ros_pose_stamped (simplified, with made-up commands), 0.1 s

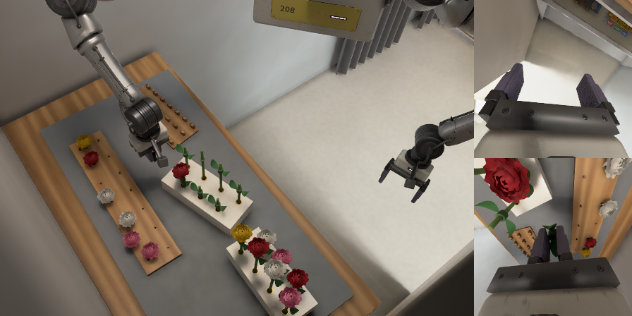R 342 -371 1014, 0 -1 -100, 78 -63 1, 15. L 253 337 956, 31 -14 -94, -42 -91 0, 94. Base. Camera 1001 1 2131, -53 -10 -84, -22 98 2
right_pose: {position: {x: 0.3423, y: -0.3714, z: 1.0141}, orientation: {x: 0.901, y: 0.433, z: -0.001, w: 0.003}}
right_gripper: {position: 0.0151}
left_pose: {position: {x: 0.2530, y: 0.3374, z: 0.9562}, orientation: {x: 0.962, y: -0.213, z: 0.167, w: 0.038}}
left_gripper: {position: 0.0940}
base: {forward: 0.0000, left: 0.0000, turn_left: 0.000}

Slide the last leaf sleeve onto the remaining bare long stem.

right_pose: {position: {x: 0.3361, y: -0.3249, z: 1.0473}, orientation: {x: 0.883, y: 0.469, z: 0.002, w: -0.001}}
right_gripper: {position: 0.0101}
left_pose: {position: {x: 0.2532, y: 0.3376, z: 0.9564}, orientation: {x: 0.962, y: -0.213, z: 0.167, w: 0.038}}
